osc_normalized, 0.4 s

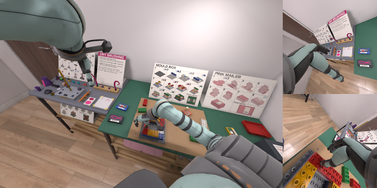R 356 -225 68, -1 -1 -100, 68 73 -2, 40, tips 14 13 106, 18 66 105, 4 66 106. L 477 -44 395, 0 0 -100, -100 0 0, 81, tips 13 10 103, 18 -89 104, 3 -90 105. Base. Camera 123 -47 595, 61 -41 -67, -52 -85 5

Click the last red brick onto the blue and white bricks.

[0.208, -0.168, 0.081, 0.000, 0.000, 0.000, -0.05, -0.011, -0.006, -0.011, 0.000, 0.008, 0.000, 0.000, 0.006, 0.000, -0.010, 0.003, 0.005, 0.000, 0.000, 0.000, -1.00, 0.000, 0.000, 0.000, 0.000, 0.000, 0.000, 0.000, 0.000, 0.000, 0.000, 0.000, 0.000]
